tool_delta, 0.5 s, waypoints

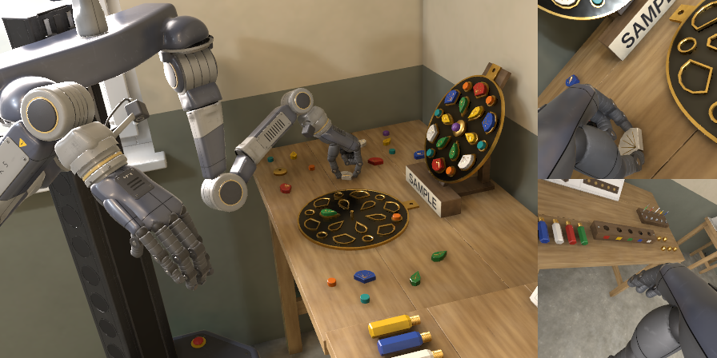R -187 439 633, 0 100 0, 85 0 -53, 96, tips 15 -12 123, 21 106 124, 4 106 125, -13 107 122, -28 104 102. L 120 737 1378, 0 100 0, -100 0 8, 14, tips 15 -27 124, 15 -68 125, 7 -44 73, -10 -40 65, -21 -39 59. Base. Camera 752, -6 47 88, 99 12 0

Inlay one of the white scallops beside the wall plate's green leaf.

R501500500500500500500 L515508469500500476486t501483494i503517495m500500494r500500494l501500495 B500500500
